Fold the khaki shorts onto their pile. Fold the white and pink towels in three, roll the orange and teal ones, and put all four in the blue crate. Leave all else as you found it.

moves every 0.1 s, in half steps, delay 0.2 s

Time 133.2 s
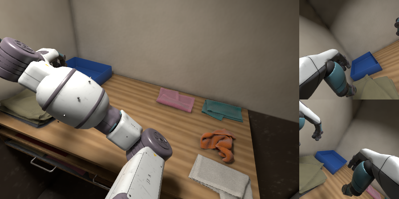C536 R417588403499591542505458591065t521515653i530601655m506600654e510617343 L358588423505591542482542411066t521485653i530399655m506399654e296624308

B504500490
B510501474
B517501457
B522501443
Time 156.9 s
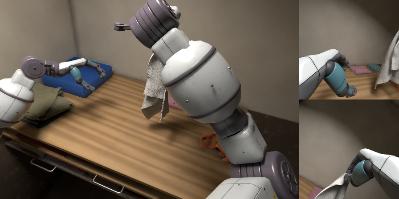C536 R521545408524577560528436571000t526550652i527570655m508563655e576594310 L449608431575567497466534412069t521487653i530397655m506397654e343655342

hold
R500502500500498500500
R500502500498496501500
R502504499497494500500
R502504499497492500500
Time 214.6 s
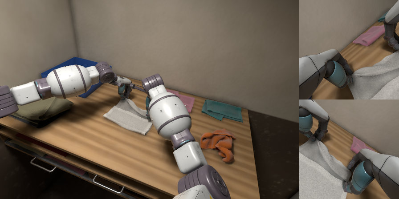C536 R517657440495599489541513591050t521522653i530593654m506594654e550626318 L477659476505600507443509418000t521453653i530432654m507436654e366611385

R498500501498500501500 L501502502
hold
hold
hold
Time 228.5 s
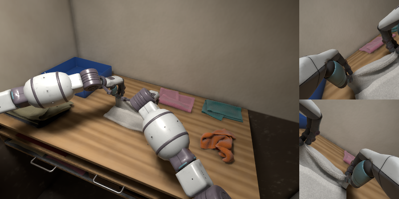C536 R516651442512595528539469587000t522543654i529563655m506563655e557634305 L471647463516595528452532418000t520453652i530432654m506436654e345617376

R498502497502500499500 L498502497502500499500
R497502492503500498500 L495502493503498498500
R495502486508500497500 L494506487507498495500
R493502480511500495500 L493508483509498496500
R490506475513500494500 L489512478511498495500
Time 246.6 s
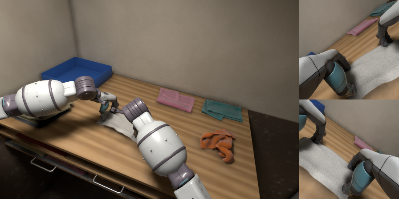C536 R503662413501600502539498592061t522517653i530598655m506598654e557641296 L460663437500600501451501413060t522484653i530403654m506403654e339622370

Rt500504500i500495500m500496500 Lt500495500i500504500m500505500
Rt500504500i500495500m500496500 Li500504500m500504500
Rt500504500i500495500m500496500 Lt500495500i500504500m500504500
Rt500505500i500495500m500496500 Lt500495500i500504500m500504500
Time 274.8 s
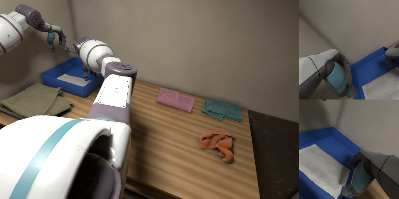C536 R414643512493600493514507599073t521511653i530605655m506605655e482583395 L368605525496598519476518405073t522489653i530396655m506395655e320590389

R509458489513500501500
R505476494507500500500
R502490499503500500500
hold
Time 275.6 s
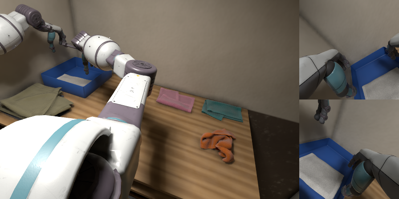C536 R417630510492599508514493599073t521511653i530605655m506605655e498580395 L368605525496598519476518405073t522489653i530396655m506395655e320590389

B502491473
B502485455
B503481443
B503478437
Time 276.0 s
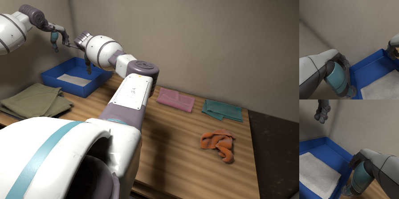C536 R421630510493599508516493598073t521511653i530605655m506605655e503580393 L372605526497598519474518405073t521489653i530396655m506395655e325590393

B503479439
L496498498500500500500 B503483448
B502488463
B501494482
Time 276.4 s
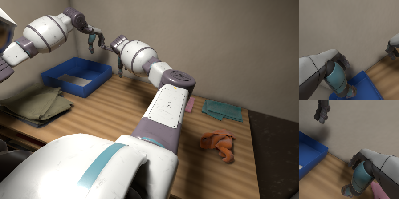C536 R471630508494599509532493594073t521511653i530605655m506605655e532580378 L426605532499598519459517411073t522489653i530396655m506395655e357590409

hold
hold
hold
hold
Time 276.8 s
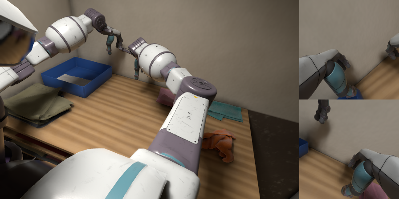C536 R497630503494599510541494591073t521511653i530605655m506605655e543580370 L454605531501598519451517415073t522489653i530396655m506395655e370589414

hold
hold
hold
hold
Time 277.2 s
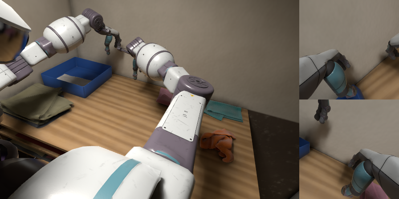C536 R495630503495599510541493591073t521511653i530605655m506605655e542580371 L452605531501598519451518415073t522489653i530396655m506395655e369590414

R510500497500498500500i500499500m500499500 L497500492499500498500t500496500i500501500m500501500
R528500495500496500500t500504500i500495500m500495500 L502500482499500496500t500493500i500504500m500505500
R558502488500492497500t500508500i500492500m500492500 L503500463497500492500t500490500i500508500m500508500
R578502482500488497500t500511500i500490500m500489500 L505498448496500488500t500489500i500510500m500510500
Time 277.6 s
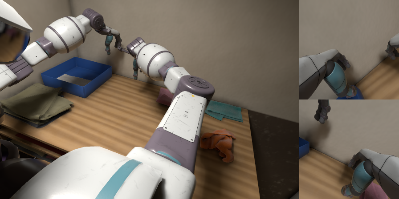C536 R496630503495599510540493591073t521511653i530605655m506605655e543580370 L452605531501598519451517415073t522489653i530396655m506395655e369590414

R595504479499486498500t500511500i500489500m500489500e570502460 L502500437494500485500t500501500i500501500m500502500
R603508479499484498500t500509500i500495500m500494500e570500458 L502500430494500482500t500493499i500505499m500503499
R604510478500484497500t500502500i500495500m500496500e566504455 L501502428493500480500t500502500i500502500m500502500
R601510480500484497500t500502500e559506456 L502500430492502481500t500497500i500505500m500505500
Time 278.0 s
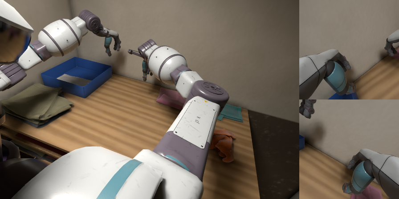C536 R508630501496599509534492594056t521519653i530596655m506595655e554581365 L453605523508598518452520414053t522478653i530404655m506404655e361595410

R597512481499484498500i500497500m500498500e550506460 L502500430492502481500t500498500i500504500m500504500
R595516482499484498500t501508499i500494499m500496499e543508464 L503502432492502481500t500489499i500507499
R589516484499484498500t500501500i500499500m500499500e537508469 L503504434493500480500t499500500i500501500m500501500
R583514485500484497500i500501500m500501500e530506474 L501502436493500480500t500500501i500501500
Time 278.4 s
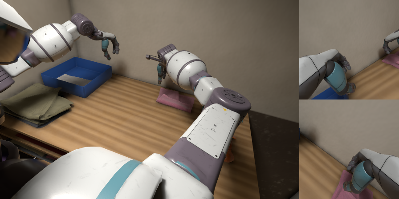C536 R532633496497600509521492597044t521525653i530589655m506590655e566582356 L455604506523596514455523414049t522477653i530408655m506408654e350601405

R577516487500484497500t500498500m500502500e525508477 L499504437493502480500i500498501
R572516488499486498500t500499500 L501500438493502480500i500499500
R566520490498486497500i500501500 L502504440492502481500
R561520493499486496500 L501502443493502480500
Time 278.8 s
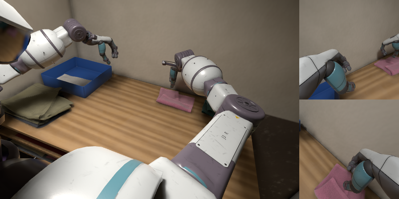C536 R548636493498600508511492599041t521527653i530588654m506589655e573583350 L456605493534593511458525413045t521475653i530410654m506409654e340606398

R558518496500486497500 L501502446493502480500
R553522495499486498500 L498504445493502480500
R549524497498486497500 L499504447495504479500e460510464
R547526496499488496500 L500506448496504481500
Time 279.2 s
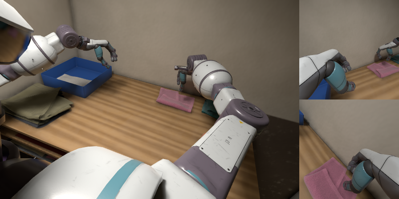C536 R564640491500600507498493600042t521527653i530589654m506589654e575586348 L456605479549587506461528412045t522475654i530409654m506409654e333610391

R543530499499488496500 L500508451494504482500
R540534498498488497500 L500510451493504480500
R537536501498488497500 L499508454495504479500
R534536500498488497500 L499510454496504481500
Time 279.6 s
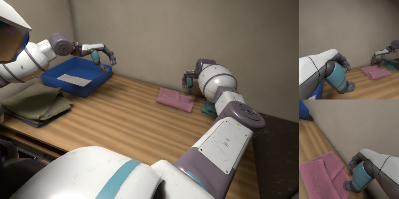C536 R574645491502600506488494599042t521527653i530589654m506589654e573588349 L457606468560580502463530412045t522475654i530409654m506409654e325613383

R526534502498488497500 L498510460497504482500
R520528503498490497500 L499508467497504485500
R514522502 L499506478497504490500
R508514501499498498500 L501504487497502492500
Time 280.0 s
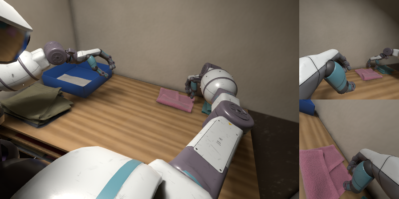C536 R581653491503600504479496598042t521527653i530589654m506589654e568591353 L457607458571571499466533412045t522475654i530409654m506409654e318616376

R504506502 L501502494
hold
R500500500
hold
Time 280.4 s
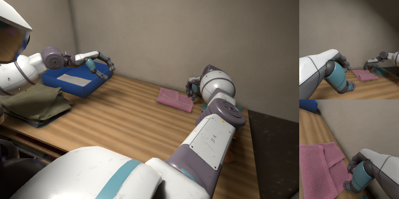C536 R583656491504600504476497597042t521527653i530589654m506589654e564591356 L457608455575566497466534412045t522475654i530409654m506409654e316617373

hold
R500504500
R500510503
R498518504
R498520504
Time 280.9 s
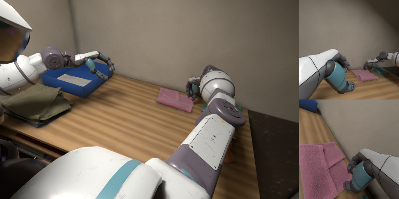C536 R583656491504600504477497597042t521527653i530589654m506589654e564591356 L457608455575566497466534412045t522475654i530409654m506409654e316617373

R500518503
R500512503
R501508502
hold
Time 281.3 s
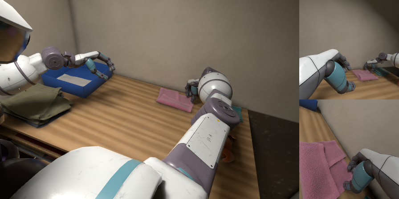C536 R583660492504600504477497597042t521527653i530589654m506589654e561592357 L457608455575566497466534412045t522475654i530409654m506409654e316617373

hold
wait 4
R502500499
hold
hold
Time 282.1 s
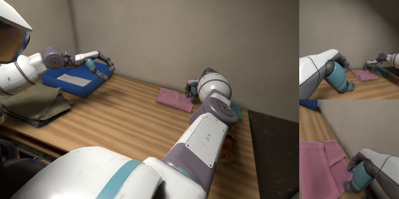C536 R583661492504600504477497597042t521527653i530589654m506589654e560593358 L457608455575566497466534412045t522475654i530409654m506409654e316617373

hold
R500502500
R500506500
R500512500
R500516500
R498514501
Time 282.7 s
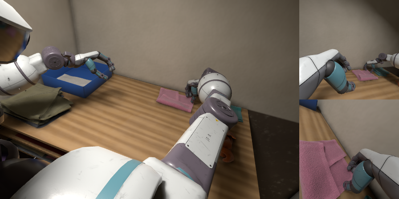C536 R583661492504600504477497597042t521527653i530589654m506589654e559593358 L457608455575566497466534412045t522475654i530409654m506409654e316617373

R498510501
hold
L500502500
hold
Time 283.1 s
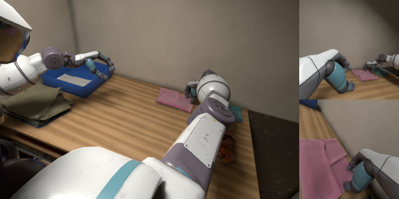C536 R583664492504600504477497597042t521526653i530589654m506589654e558594359 L457607455575566497466534412045t522475654i530409654m506409654e316617373

hold
R501506502t501502500i500499500m500499500
Rt501505500i500496500m500495500
hold
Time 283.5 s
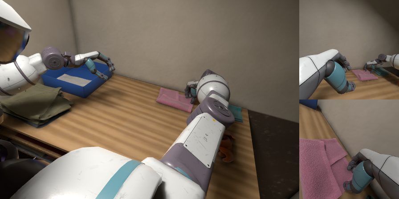C536 R583664492504600504477497597042t521526653i530589654m506589654e558594359 L457608454575566497466534412045t522475654i530409654m506409654e316617373

Rt500505500i500496500m500495500
Rt500505500i500495500m500495500
Rm500495500
Rt500505500i500495500m500495500
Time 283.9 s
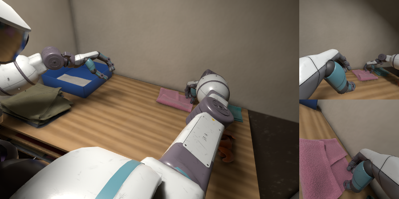C536 R583664492504600504477497597035t521530653i530586654m506585654e557593360 L457608454575566497466534412045t522475654i530409654m506409654e316617373

Rt500505500i500495500m500495500
Rt500505500i500495500m500495500
Rt500505500i500495500m500495500
Rt500505500i500495500m500495500
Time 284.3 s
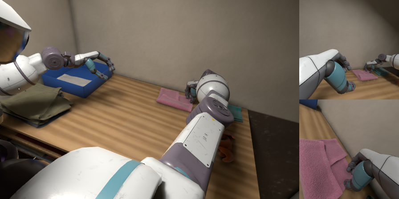C536 R583664492504600504477497597026t521534653i530581655m506579654e557593360 L457608454575566497466534412045t522475654i530409654m506409654e316617373

Rt500506500i500495500m500495500
Rt501506500i500494500m500495500
Rt501506500i500494500m500495500
R502508499t500506500i500494500m500495500
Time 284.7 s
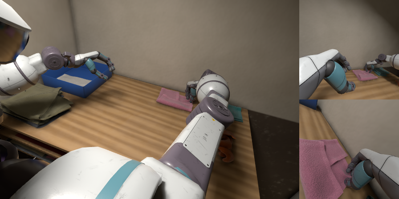C536 R583664492504600504477497597017t521538654i530576655m506574655e557593360 L457608454575566497466534412045t522475654i530409654m506409654e316617373

Rt500507500i500493500m500494500
Rt500507499i500493499m500494499
Rt500508499i500492499m500494499
Rt500505498i500495499m500498499
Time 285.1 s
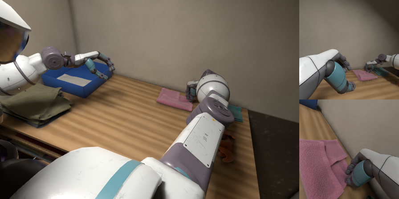C536 R583663492504600504477497597005t521543654i530569655m506568655e557594359 L457608454575566497466534412045t522475654i530409654m506409654e316617373

Rt501517495i499489496m500495498
Rt503531488i499481492m501490495
Rt504540482i499475488m501487493
hold
